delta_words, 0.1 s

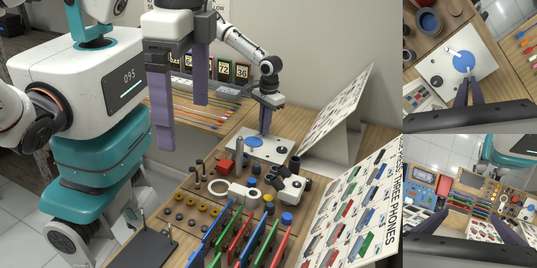R -29 247 420, 0 100 0, 33 0 94, 128. L 229 657 1012, 0 100 0, -53 0 85, 10. Base. Camera 1503, -1 55 83, 100 2 0

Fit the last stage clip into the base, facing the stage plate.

L down 3 close 10 B500500500
